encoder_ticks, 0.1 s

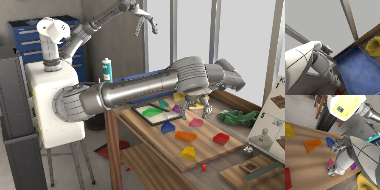R joints 100 58 -113 75 -31 88 54, 582 -224 82, 1 0 -100, -83 56 -1, 65, tips 12 10 134, 26 92 136, 7 92 136, -11 44 71. L joints 81 76 -40 100 81 -93 41, 663 380 332, 0 0 -100, -100 0 0, 104, tips 9 10 133, 25 -112 135, 6 -113 135, -11 -113 131. Torso joints 530. Camera -117 -1180 688, 39 83 -39, 90 -44 -4
3186,2712,760,2904,1694,3049,2658,65,12,10,134,26,92,136,7,92,136,-11,44,71,2969,2912,1591,3185,2965,987,2514,104,9,10,133,25,-112,135,6,-113,135,-11,-113,131,530

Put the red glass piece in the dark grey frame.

3156,2796,750,2874,1723,3013,2727,65,12,11,134,26,92,136,7,92,136,-11,44,71,2970,2911,1590,3185,2964,986,2514,104,9,10,133,25,-112,135,6,-113,135,-11,-113,131,530
